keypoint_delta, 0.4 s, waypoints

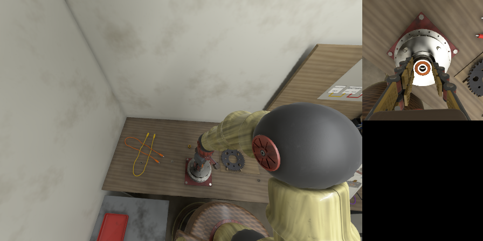R 112 824 266, 1 100 -1, 75 0 66, 35. Base. Camera 973, 0 82 57, 100 0 0

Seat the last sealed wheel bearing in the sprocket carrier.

R499506500527499524474499478 B500500500
